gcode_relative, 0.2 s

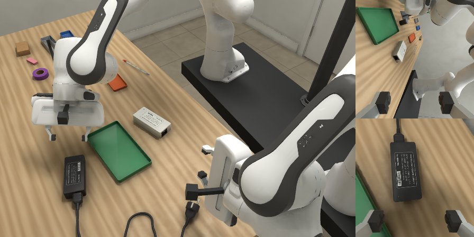R 751 -137 99, 35 54 -77, 91 -39 14, 76. L 492 192 189, 13 -97 -21, -25 -23 94, 60. Camera 767 543 795, -34 -61 -72, -87 49 1

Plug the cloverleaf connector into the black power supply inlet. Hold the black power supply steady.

T1 G91 G1 X-4.0 Y-11.0 Z23.3 A-2.9 B-4.7 C-4.2 S75.9
T2 G91 G1 X0.0 Y-0.2 Z0.0
